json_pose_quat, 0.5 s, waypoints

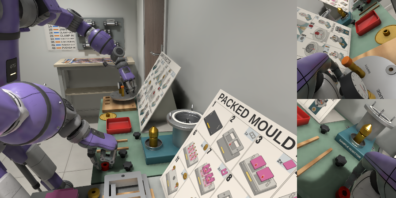R 342 -126 15, 0 0 -100, 94 34 0, 9, tips 16 29 124, 15 63 125, 7 45 62, -10 43 56. L 364 417 56, 11 3 -99, -51 86 -4, 5, tips 16 -33 107, 19 -62 109, 6 -44 63, -13 -55 121. Base. Camera 474 -617 423, 0 93 -37, 100 0 0
{"right": {"position": [0.342, -0.126, 0.015], "rotation": [0.000, 0.575, 0.818, -0.001], "gripper": 0.009, "thumb": [0.016, 0.029, 0.124], "index": [0.015, 0.063, 0.125], "middle": [0.007, 0.045, 0.062], "ring": [-0.010, 0.043, 0.056]}, "left": {"position": [0.364, 0.417, 0.056], "rotation": [0.059, -0.263, 0.963, -0.003], "gripper": 0.005, "thumb": [0.016, -0.033, 0.107], "index": [0.019, -0.062, 0.109], "middle": [0.006, -0.044, 0.063], "ring": [-0.013, -0.055, 0.121]}, "base": [0.000, 0.000, 0.000]}

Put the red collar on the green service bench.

{"right": {"position": [0.343, -0.126, 0.016], "rotation": [0.001, 0.577, 0.816, -0.001], "gripper": 0.014, "thumb": [0.016, 0.026, 0.124], "index": [0.015, 0.066, 0.126]}, "left": {"position": [0.363, 0.417, 0.057], "rotation": [0.057, -0.264, 0.963, -0.003], "gripper": 0.000, "thumb": [0.020, -0.056, 0.091], "index": [0.023, -0.038, 0.091], "ring": [-0.014, -0.063, 0.124]}}
